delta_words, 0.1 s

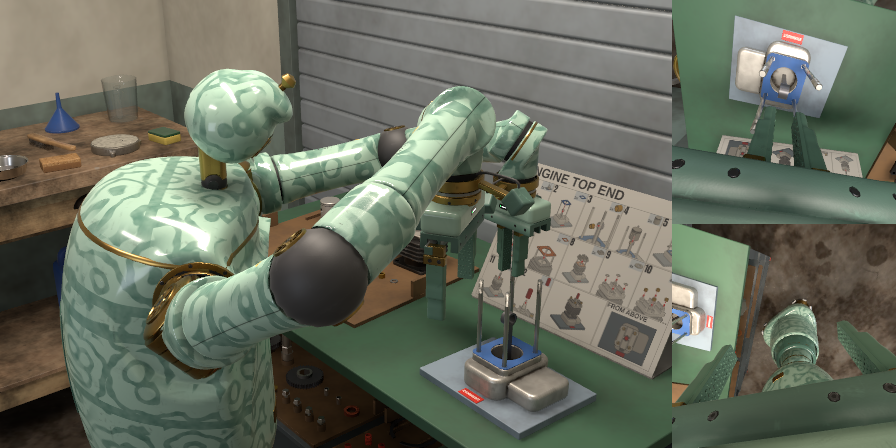R 130 488 974, 0 100 0, -41 0 -91, 110. L 265 603 1279, 0 100 0, -58 0 82, 19. Base. Camera 833, -1 38 93, 100 3 0

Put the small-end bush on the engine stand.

R right 0 L left 8 up 15 away 18 ccw 7 B500500500
